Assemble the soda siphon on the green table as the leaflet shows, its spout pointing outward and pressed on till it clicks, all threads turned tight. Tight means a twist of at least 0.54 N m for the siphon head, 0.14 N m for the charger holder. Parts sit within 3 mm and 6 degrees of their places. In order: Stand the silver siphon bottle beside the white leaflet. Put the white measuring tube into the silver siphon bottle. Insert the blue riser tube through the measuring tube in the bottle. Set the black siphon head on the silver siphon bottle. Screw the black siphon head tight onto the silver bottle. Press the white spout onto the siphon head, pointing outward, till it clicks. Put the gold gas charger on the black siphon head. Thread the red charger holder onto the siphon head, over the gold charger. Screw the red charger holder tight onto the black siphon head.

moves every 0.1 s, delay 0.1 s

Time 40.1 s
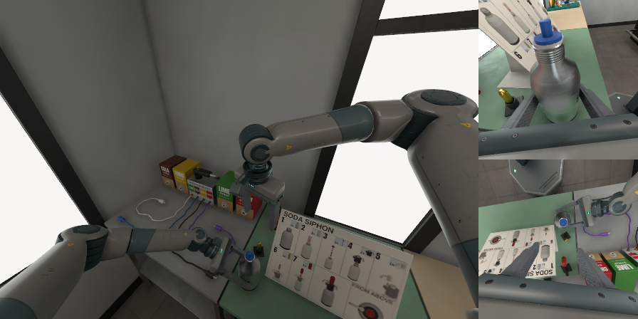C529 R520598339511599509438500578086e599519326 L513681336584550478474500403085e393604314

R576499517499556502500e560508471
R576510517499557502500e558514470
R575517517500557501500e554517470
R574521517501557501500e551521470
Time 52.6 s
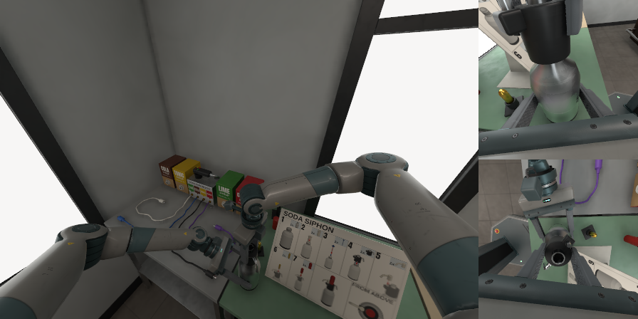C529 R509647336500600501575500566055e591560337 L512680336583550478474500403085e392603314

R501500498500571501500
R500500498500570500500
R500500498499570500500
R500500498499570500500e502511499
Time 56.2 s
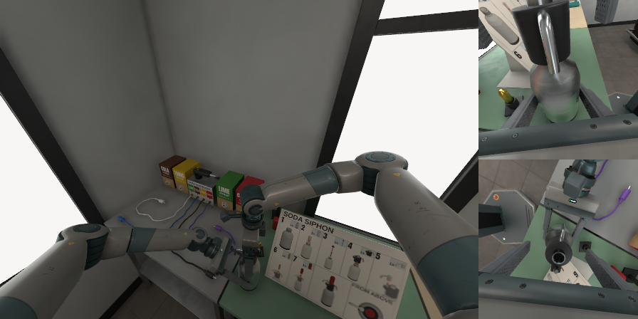C529 R509648336500600500492500600128e590558337 L512681336583550478474500403085e393603314

R500499499500429500500
R500500498500429500500
R500499498500429500500e497493500
R500499499500428500500
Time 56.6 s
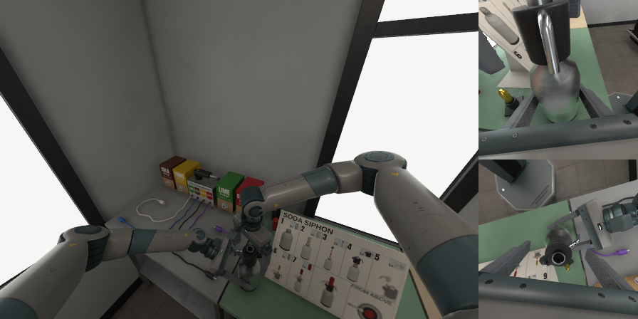C529 R509650336500600500422500562128e590558337 L512682336583550478474500403085e393604314

R501499499500428500500
R500498499500429500500
R500498499500429500500e495493501
R500499499500429500500
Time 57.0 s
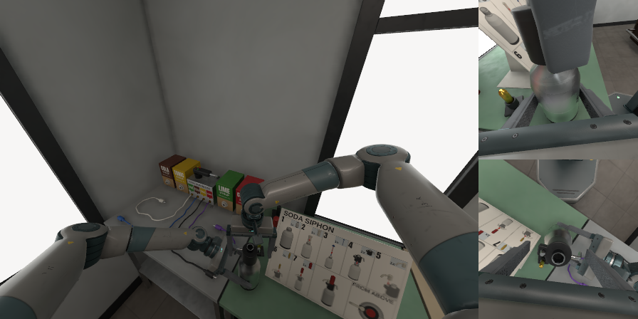C529 R509648336500600500401500485128e589553337 L512680336583550478474500403085e392602315

R500499499501429500500
R501500498501429500500
R501499498501428500500
R500499499500441499500e497495501
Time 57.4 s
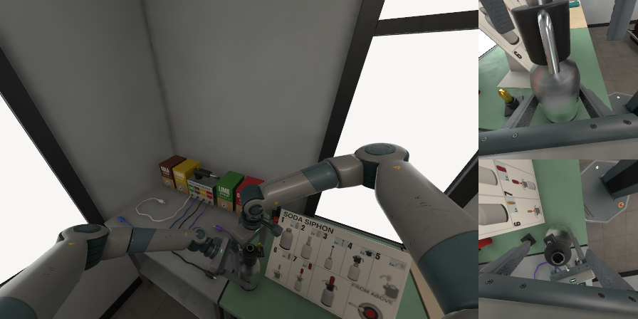C529 R509649336500600500444500417128e589553337 L512681336583550478474500403085e393603314

R500499499500463499500
hold
R500499499500495500500
hold
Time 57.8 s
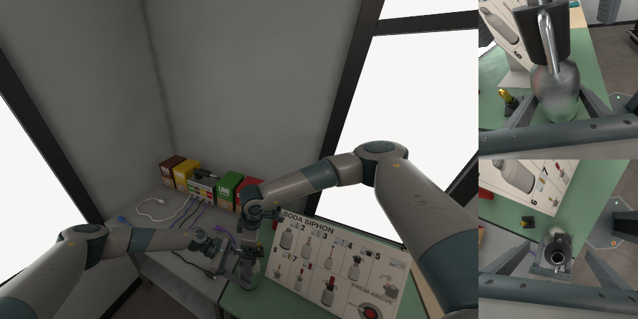C529 R509649336500600500483500401128e588551337 L513681336583550478474500403085e393603314

hold
hold
R500499498500500500460
R500499498500500500460
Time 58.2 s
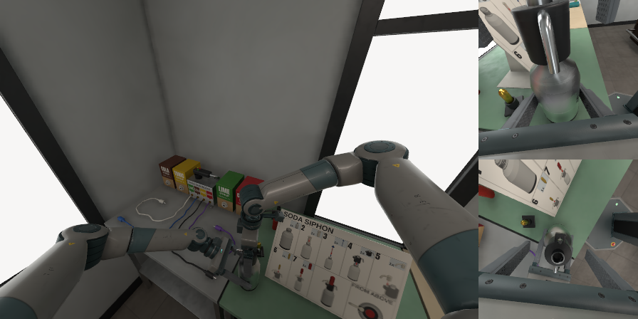C529 R509649336500600500483500401126e588551337 L512681336583550478474500403085e393603314

R501499499500500500460
R501499499500500500460
R501499499500500500460
R500499498500500500460
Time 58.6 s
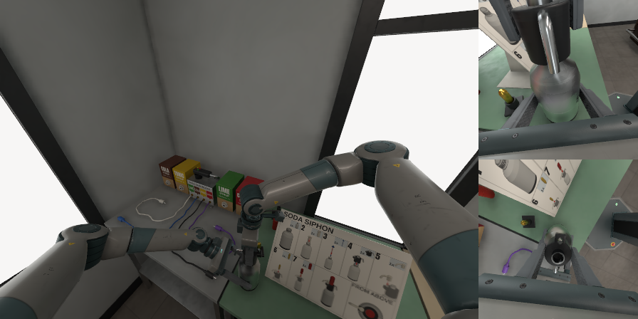C529 R509649336500600500483500401055e588551337 L512681336583550478474500403085e393603314

R500499498500504500490
R500499498500523500490
R500500499500545500490
R500500499500561500500e502505500
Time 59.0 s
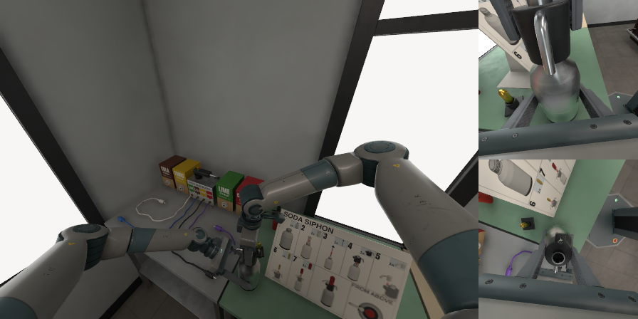C529 R509649336500600500463500407055e588552337 L512681336583550478474500403085e393603314

R500500499500568500500
R500500499500571500500
R500500499500572500500
R500500499500572500500e502505500
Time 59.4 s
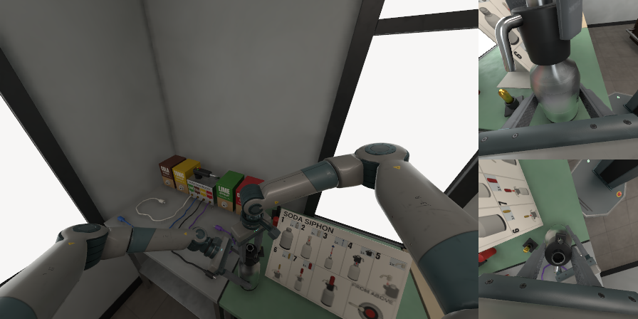C529 R509648336500600500408500461055e589554337 L512681336583550478474500403085e393603315

R501500499500571500500
R501500499500571500500
R501500498500571500500
R501499498500572499500e501508500
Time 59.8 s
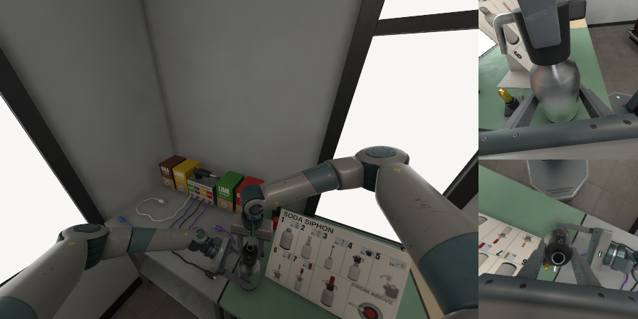C529 R509649336499600500409500541055e590556337 L513681336583550477474500403085e393603315

R501500498500572500500
R501500498499572500500e499505500
R501500498499572500500
R501500498499572500500 L500499499500500499500
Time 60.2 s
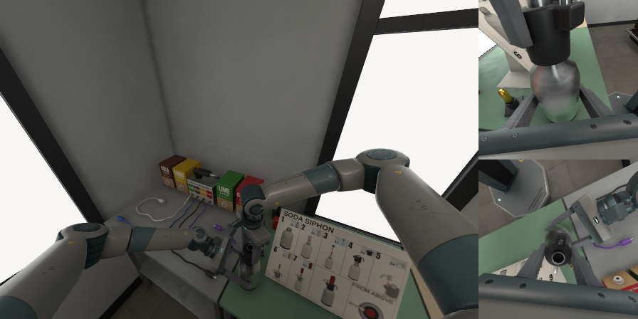C529 R509648336499600501468499595055e591557337 L513681336583551478474500403085e393603315

R501500498499571500500
R501500498499571500500
R501500498499572500500e500507500
R501500498499572500500
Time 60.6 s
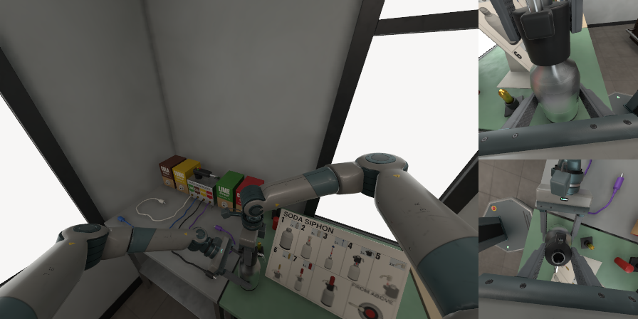C529 R509649336500600501538499592055e591560337 L513681336583550478474500403085e393603315

R501500498499572500500
R501500497499571500500
R501500497500572501500
R500500497500572501500e501509499
